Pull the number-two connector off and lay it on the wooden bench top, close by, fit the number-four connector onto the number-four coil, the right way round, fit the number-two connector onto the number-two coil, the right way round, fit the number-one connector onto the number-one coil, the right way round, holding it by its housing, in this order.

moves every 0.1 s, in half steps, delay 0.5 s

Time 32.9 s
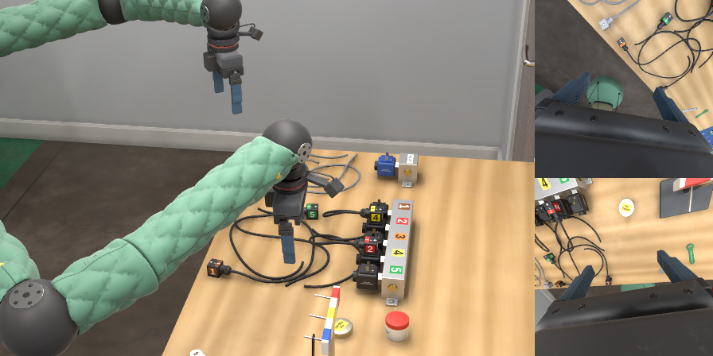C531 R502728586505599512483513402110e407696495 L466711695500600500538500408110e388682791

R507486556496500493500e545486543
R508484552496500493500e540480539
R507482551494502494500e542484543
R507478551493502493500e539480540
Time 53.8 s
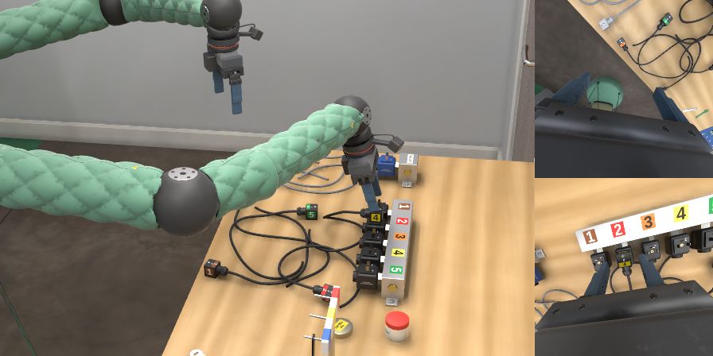C531 R547758656526597495480500402052e452690561 L466711695500600500538500408110e388682790

R499510501
hold
hold
R497496500500500500460
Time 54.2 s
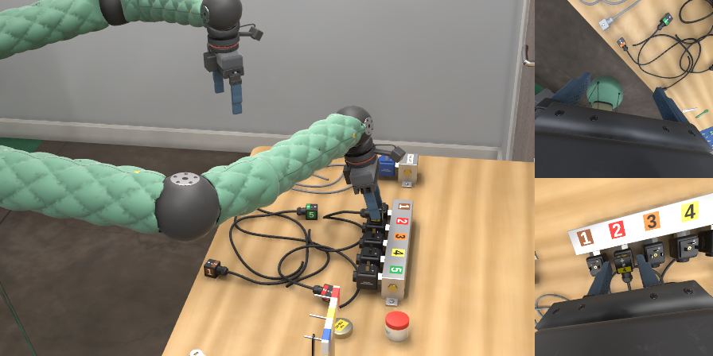C531 R548765655525597495481500402044e452694562 L467711695500600500538500408110e388682790

R497496500500500500460
R497496500500500500460
R497496500500500500472
hold
hold
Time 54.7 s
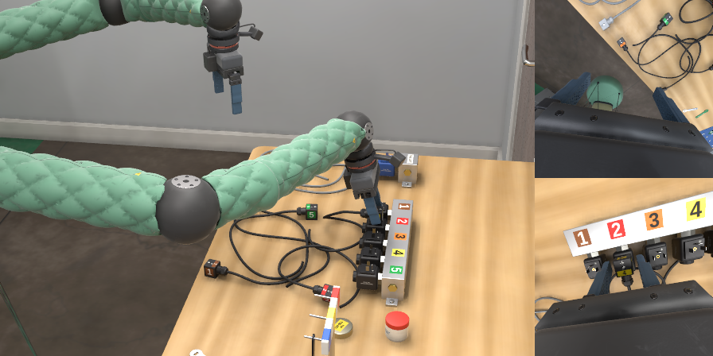C531 R548766656525597495481500402044e452695562 L466711695500600500538500408110e388682790

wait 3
R497490500
R497482500
R497476500e507494521
R497468500
R496458499
R496452493
R491458475
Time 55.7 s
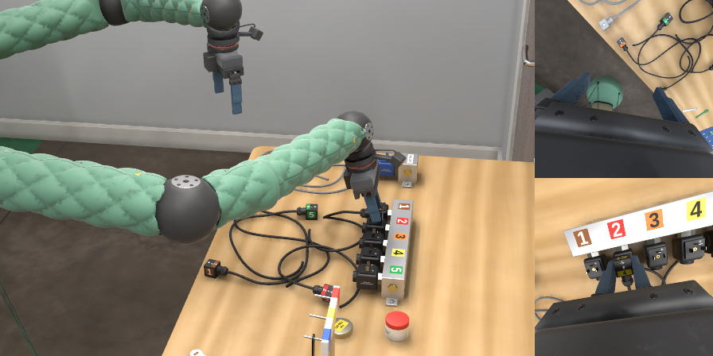C531 R548766656525597495481500402027e452695562 L467711695500600500538500408110e388682790

R488478452
R486490428
R481494415e481504448
R478496410e478504445 L497498500
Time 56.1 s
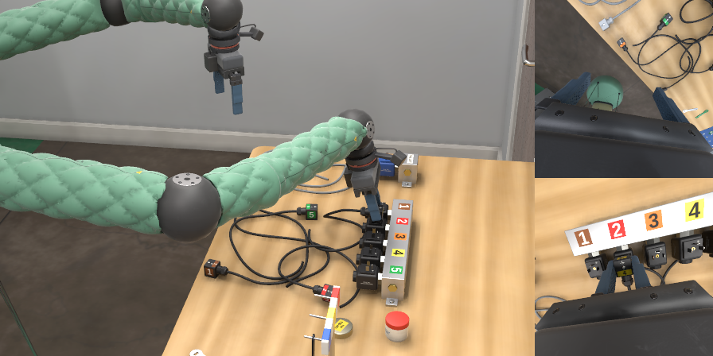C531 R548762655525597495481500402027e452691560 L467711695500600500538500407110e388682790

R480494414e475504445
R483498437e484508468 L496496501
R489502462 L497496503
R494502483
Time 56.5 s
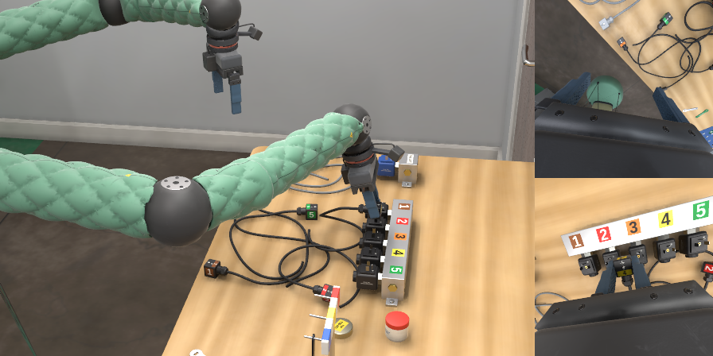C531 R546759644525597495481500402027e448691549 L467711695500600500538500408110e388682790

R496506493 L496504501
R497498497
hold
R496494499
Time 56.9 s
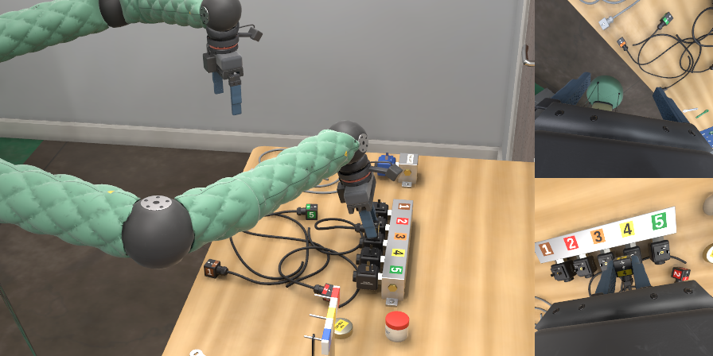C531 R542759628525597495481500402027e442690537 L466711695500600500538500408110e388682791

hold
L497496500
hold
hold
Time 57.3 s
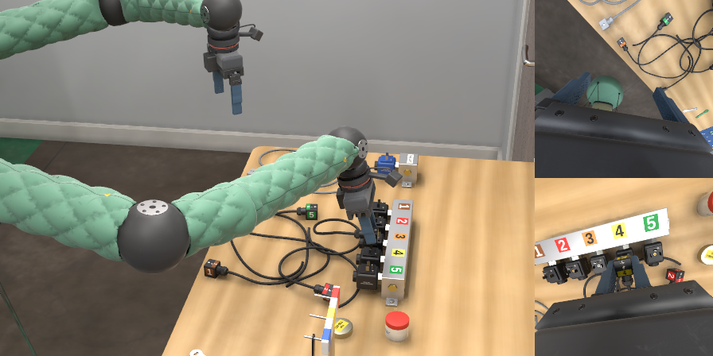C531 R542760626525597495481500402027e442691536 L467711695500600500538500407110e388682790

hold
hold
R497496503 L496496501
hold
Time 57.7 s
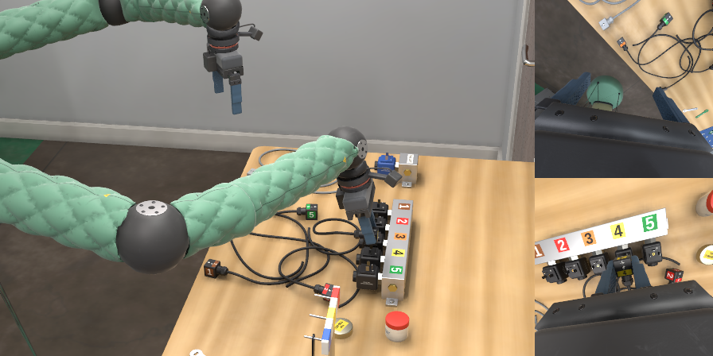C531 R542760626525597495481500402027e442691536 L467711695500600500538500408110e388682790

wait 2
R497502500
R497506500
R497508500
R497508500
R497508500
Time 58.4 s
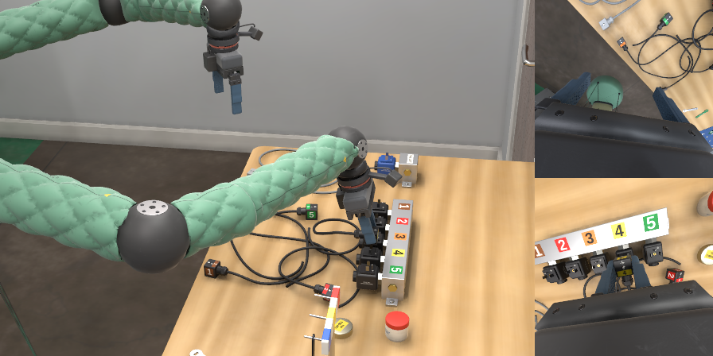C531 R542760626525597495481500402027e442691537 L466711695500600500538500408110e388682791

R496504501
R497502503
R499502501
R499504501
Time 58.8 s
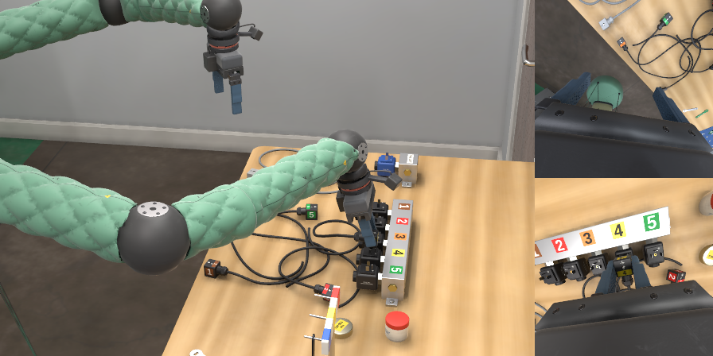C531 R542762626525597495481500402027e442692537 L466711695500600500538500408110e388682790

R496504501
R496504501
hold
R496502501499500501500
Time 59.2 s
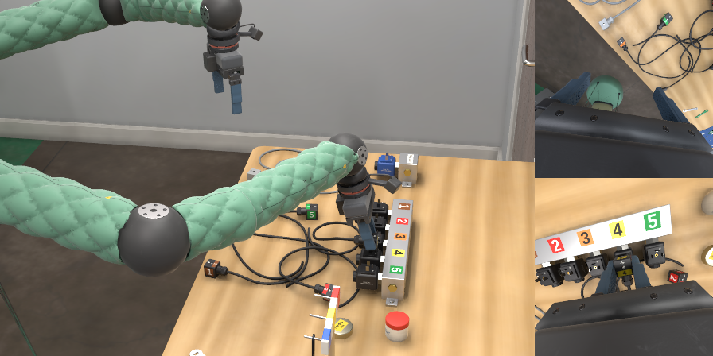C531 R542764626525597495481500402027e442692537 L466711695500600500538500408110e388682790

hold
hold
R496508501
R496516501
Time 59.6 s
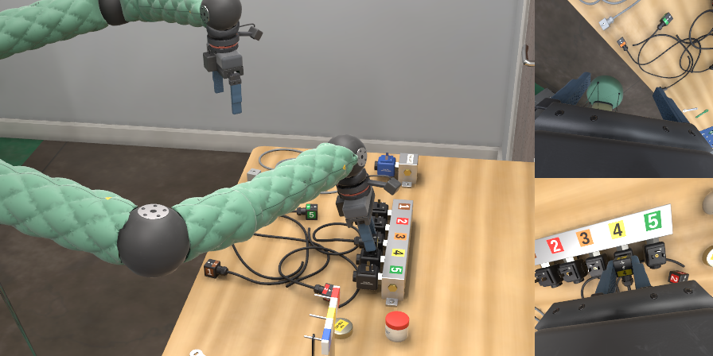C531 R542765626526597495481500402027e442693537 L466711695500600500538500408110e388682790

R496520501
R496526501
R496528501
R496528501
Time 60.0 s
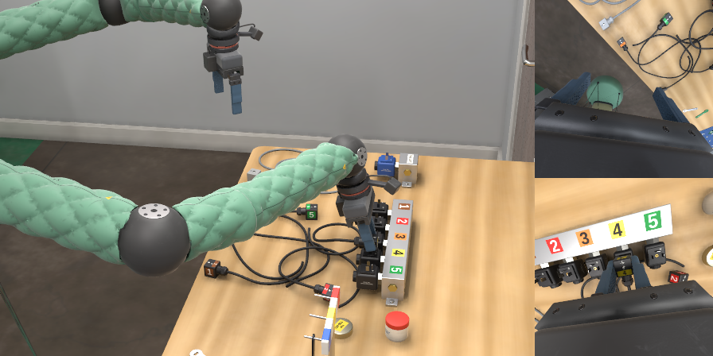C531 R542765626526596494481499402027e442693537 L466711695500600500538500408110e388682790

hold
R496522501
hold
hold
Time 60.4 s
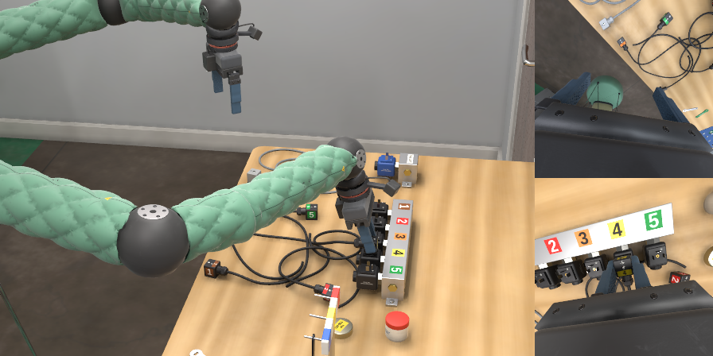C531 R542766626526596494481500402027e442694537 L466711695500600500538500408110e388682790

R496508501
R496496501e507502515
R496492501e509498514
R496490501
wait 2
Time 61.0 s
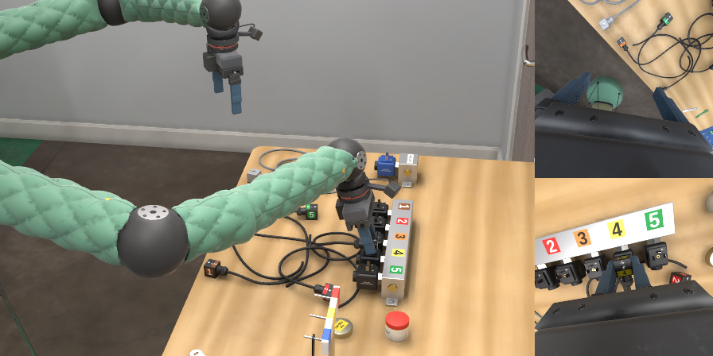C531 R542766626526596494481500402027e442694537 L466711695500600500538500408110e388682790

hold
hold
R496494501500500500525
R496496501
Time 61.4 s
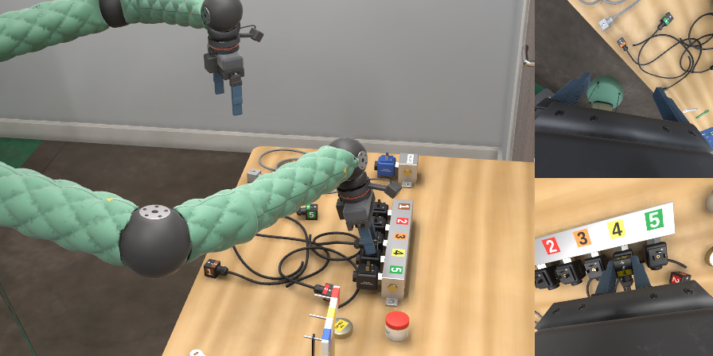C531 R542766626525597494481499402027e442693537 L467711695500600500538500408110e388683790

hold
hold
hold
hold
hold
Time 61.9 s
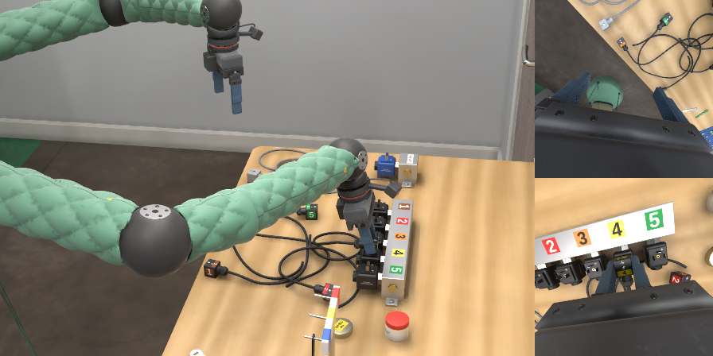C531 R542766626525597495481500402028e442693537 L466711695500600500538500407110e388683790

hold
hold
R496476501
R497456500
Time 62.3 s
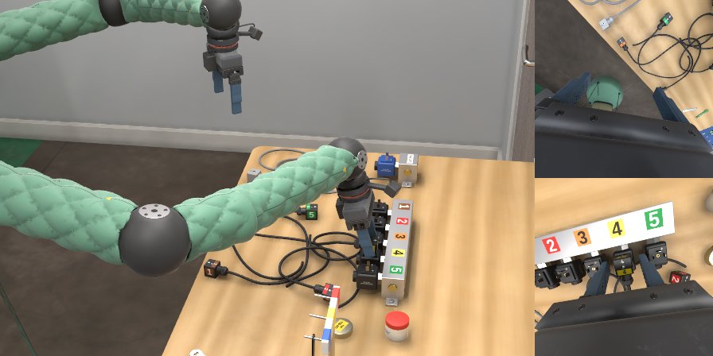C531 R542766626525597495481499402052e442693537 L466711695500600500538500408110e388683790

R491450495500504500500
R480458483500508500504
R460466464501512501500
R439478442503516503504e469494448
R427502429503520503500
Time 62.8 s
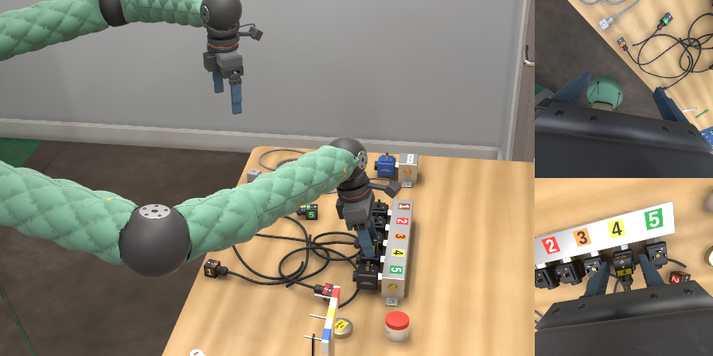C531 R542764626525597495481500402052e442692537 L466711695500600500538500408110e388683790

R427522429503522503503
R438546440503520503500
R450558454503518503500
R465552470501514501500
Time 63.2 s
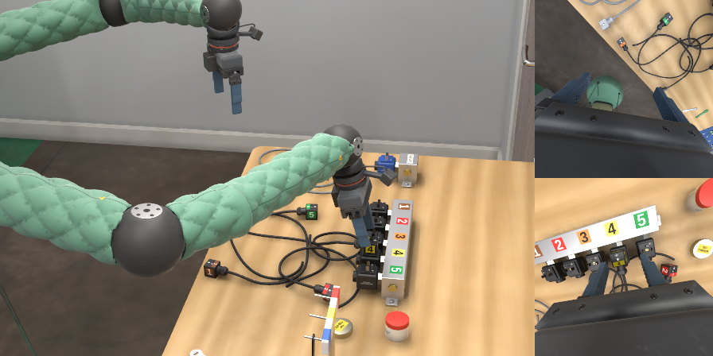C531 R536756621524597494474500403060e437689528 L466711695500600500538500407110e388683790

R480530483
R490512493500504500500
R491504497e509502511 L496496501
R494500500e512502514
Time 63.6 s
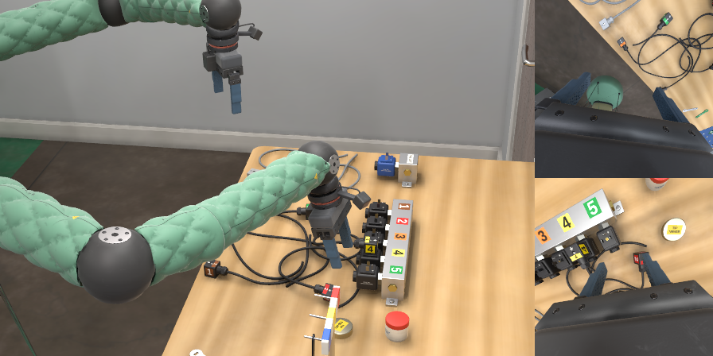C531 R523763607522597493460502408063e428693515 L466711695500600500538500408110e388683790

R497498500e510504513
Re512508514
hold
L497498500
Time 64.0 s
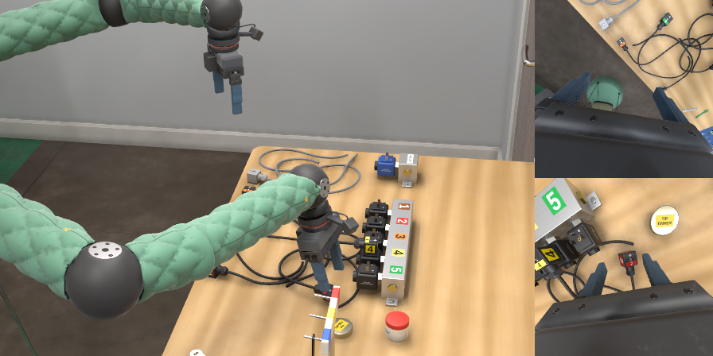C531 R520770604521597492455502411063e426694513 L467711695500600500538500407110e388683790

hold
R497498500
R497508500499500496500
R499522499496500493496
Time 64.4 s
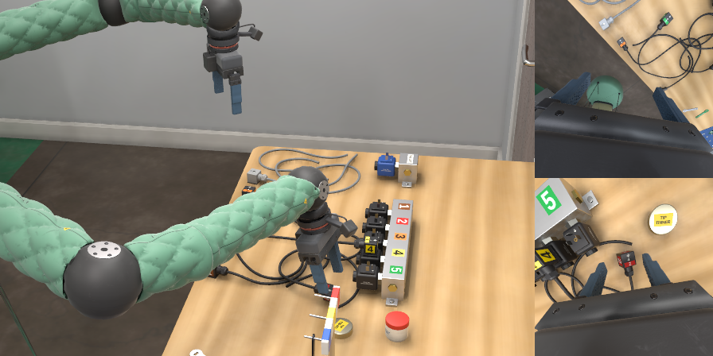C531 R519770603521597492455502411063e426693513 L466711695500600500538500408110e388682791

R500528500497500494500
R500526500500500497493
R500524500
R500520500
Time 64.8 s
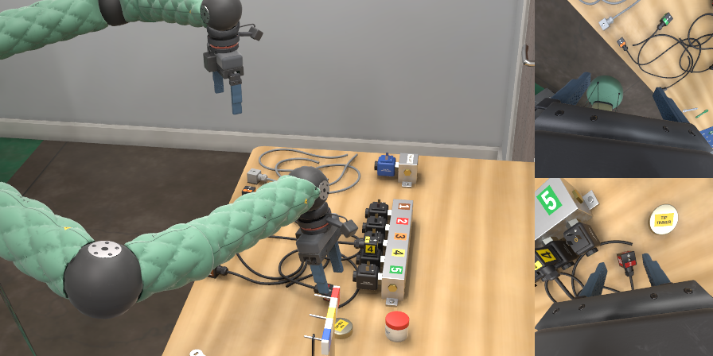C531 R519771603522597492455502411063e426694513 L466711695500600500538500408110e388682790

R499510501
hold
hold
R497494500500500500460
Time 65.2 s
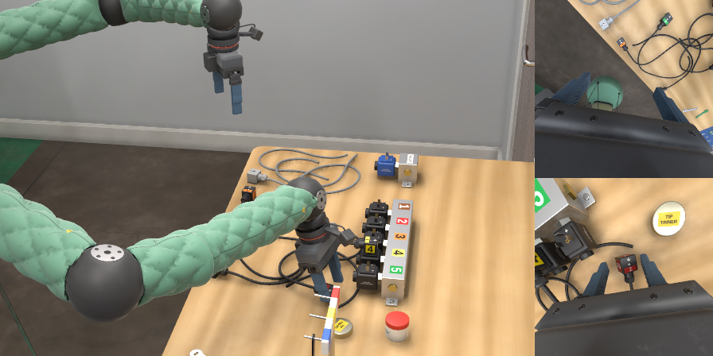C531 R520778603524597491455502411056e426696514 L467711695500600500538500408110e388682790

R497496500500500500460
R497496500500500500460
R497496500500500500463
hold
hold
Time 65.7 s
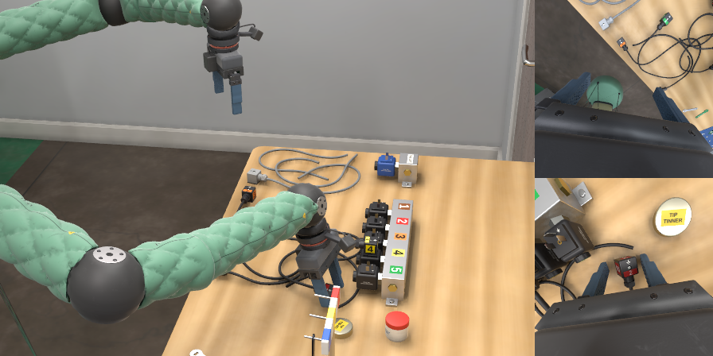C531 R520779603524597491455503411056e426697514 L466711695500600500538500408110e388682790

hold
hold
R497482503
R500466506
R503448511499496499500
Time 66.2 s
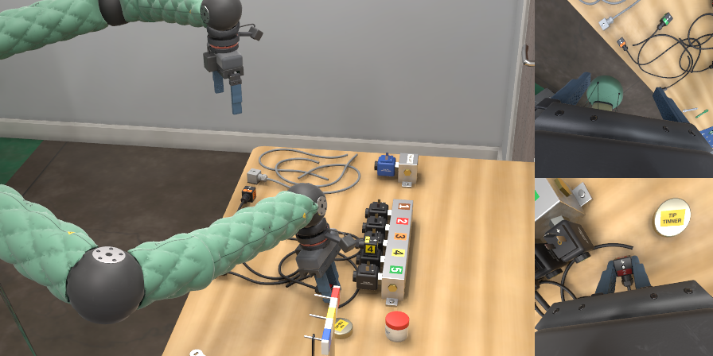C531 R520779603524597491455503411027e426697514 L467711695500600500538500408110e388682790

R507436518497494497500e519480521
R513420532497490497500
R521414545496490499500
R532426562496488499500
R540446577497486497500 L497498503
R543468585497488497500
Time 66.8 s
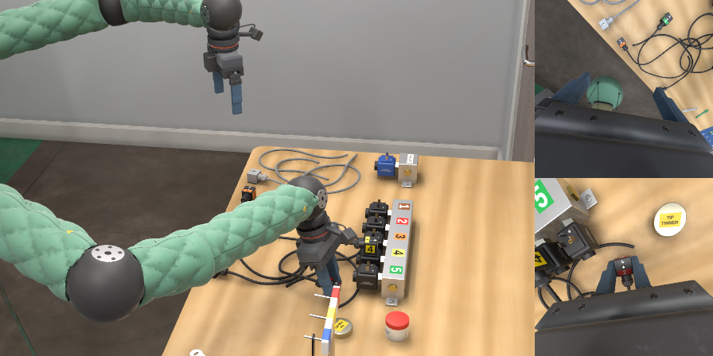C531 R521772604525596491457502410027e427694514 L467711695500600500538500408110e388682791

R544482593499488496500e557498588
R546492594499488496500e556498595
R547492592499488496500
R546492594497490497500 L496494499
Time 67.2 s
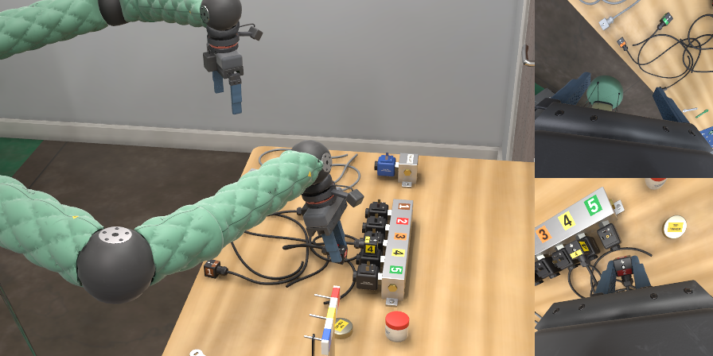C531 R526757615527596490464501407027e434690523 L466711695500600500538500408110e388682791

R543498591499490496500
R538504581499490496500
R532510567500490497500e530514581
R521514542
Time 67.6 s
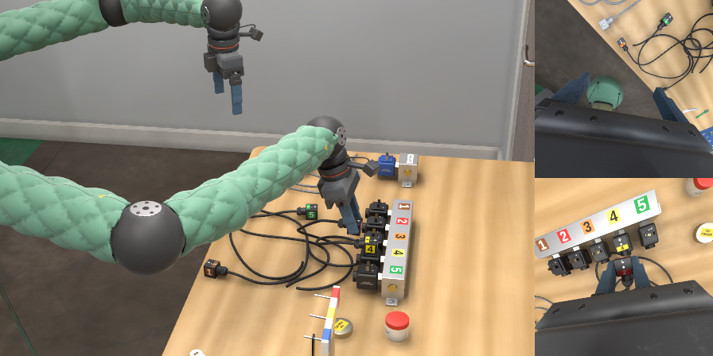C531 R537755634529595492473500404027e444689540 L467711695500600500538500407110e388682791

R507514518
R500512506
R499508501
R499502501
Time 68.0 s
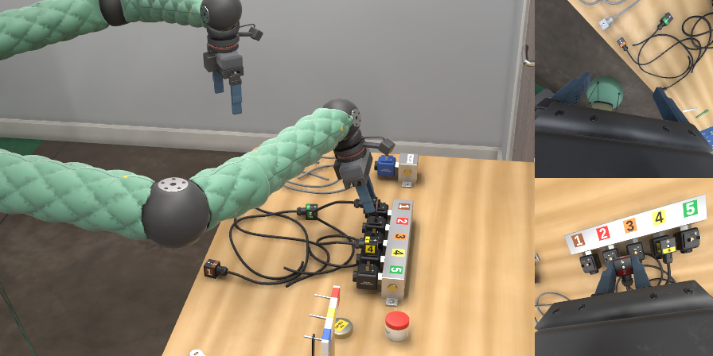C531 R546756652531595492480499402027e451690557 L466711695500600500538500407110e388683790

hold
hold
hold
hold
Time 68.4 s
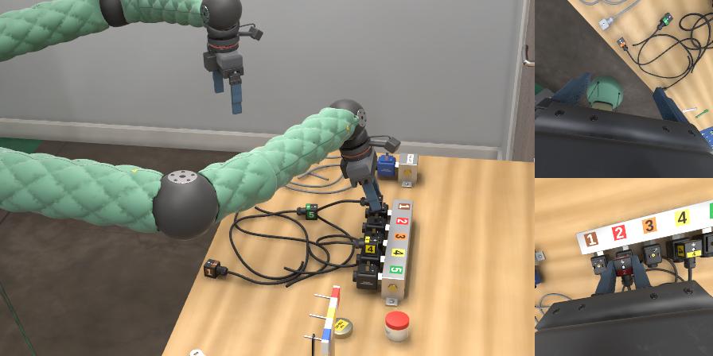C531 R548759656532595493481499402027e452692560 L466711695500600500538500408110e388683790

R497496500
hold
R497496500
L497496503
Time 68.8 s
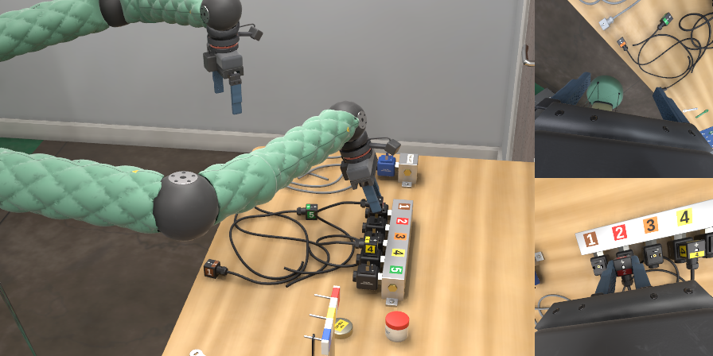C531 R548760656532595493481499402027e452692560 L466711695500600500538500408110e388683790

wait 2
R497496500
hold
R497502500
R496506501
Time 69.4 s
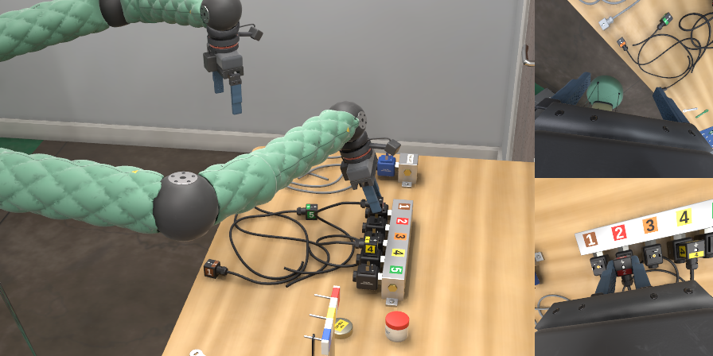C531 R548760656532595493481499402027e452692560 L466711695500600500538500408110e388683790

R496508501
R499508501
R499508501
R497506500
R496504501
R497504500
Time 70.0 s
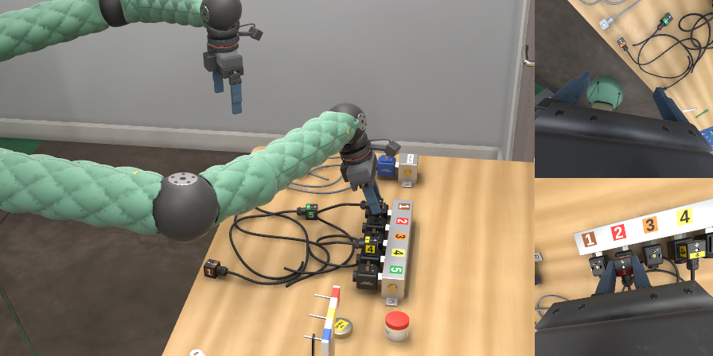C531 R548761656532595493481499402027e452693560 L466711695500600500538500408110e388683790

R497504500
R497504500
R497504500 L497498500
hold
